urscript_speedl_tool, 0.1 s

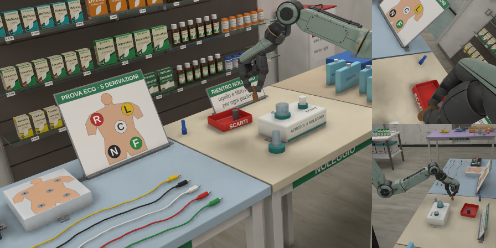R 174 437 1363, 1 100 0, -92 1 40, 0, tips 21 44 149, 22 70 150, 8 54 76, -14 52 68. Base. Camera 1452, -5 37 93, 99 12 0

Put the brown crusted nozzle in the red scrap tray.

speedl(in_tool([-0.035, 0.213, 0.044, 0.00, -0.01, 0.10]), a=5)
rq_move(255)
set_thumb([0.000, 0.000, 0.000])
set_index([0.000, 0.000, 0.000])
set_middle([0.000, 0.000, 0.000])
set_ring([0.000, 0.000, 0.000])
set_base([0.000, 0.000, 0.00])
